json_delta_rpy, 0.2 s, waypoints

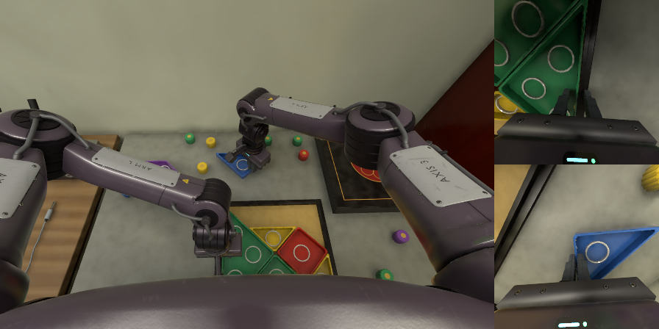R 549 -32 825, 0 0 -100, 73 69 0, 4. L 262 63 834, 0 0 -100, 0 100 0, 28. Base. Camera 127 -1 1499, 54 -2 -84, -3 -100 0

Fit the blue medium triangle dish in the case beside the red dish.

{"right": {"position": {"x": -0.4, "y": -1.4, "z": 21.9}, "rotation": {"roll": 0.0, "pitch": 0.1, "yaw": 1.0}, "grip": 0.00}, "left": {"position": {"x": 1.2, "y": 1.4, "z": 19.4}, "rotation": {"roll": 0.0, "pitch": 0.1, "yaw": 0.5}}, "base": {"forward": 0.0, "left": 0.1, "turn_left": 0.0}}
